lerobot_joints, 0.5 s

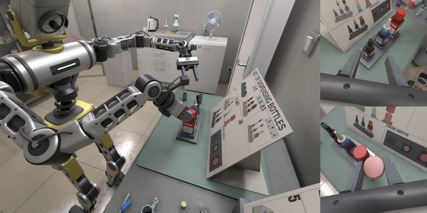R joints 70 6 -58 78 -121 66 3, 562 116 173, 39 60 -70, 84 -54 0, 38. L joints 68 87 -70 88 -42 57 -66, 479 408 177, 53 -63 -58, -77 -64 0, 49. Torso joints 439. Camera 700 -344 525, -39 73 -56, 88 47 0
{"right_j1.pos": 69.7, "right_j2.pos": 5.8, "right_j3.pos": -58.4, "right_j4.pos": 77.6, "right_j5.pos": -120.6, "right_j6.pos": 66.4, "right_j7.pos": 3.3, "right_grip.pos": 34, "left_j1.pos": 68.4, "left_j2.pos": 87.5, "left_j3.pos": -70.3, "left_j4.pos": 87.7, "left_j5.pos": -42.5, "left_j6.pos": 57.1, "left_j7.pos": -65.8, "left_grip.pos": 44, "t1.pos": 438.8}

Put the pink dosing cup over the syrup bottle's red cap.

{"right_j1.pos": 73.4, "right_j2.pos": -4.4, "right_j3.pos": -60.1, "right_j4.pos": 66.4, "right_j5.pos": -121.9, "right_j6.pos": 63.9, "right_j7.pos": 3.3, "right_grip.pos": 26, "left_j1.pos": 68.4, "left_j2.pos": 87.5, "left_j3.pos": -70.3, "left_j4.pos": 87.7, "left_j5.pos": -42.4, "left_j6.pos": 57.0, "left_j7.pos": -65.9, "left_grip.pos": 44, "t1.pos": 438.8}
